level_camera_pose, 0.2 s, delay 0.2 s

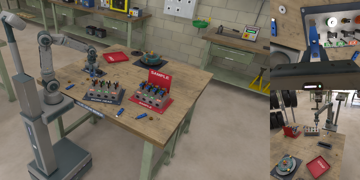R -316 879 1543, -1 100 0, 99 0 -15, 24. Base. Camera 2050, 3 55 83, 100 -6 0
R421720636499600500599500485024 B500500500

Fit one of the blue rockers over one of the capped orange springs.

R422724634500600499599500485013
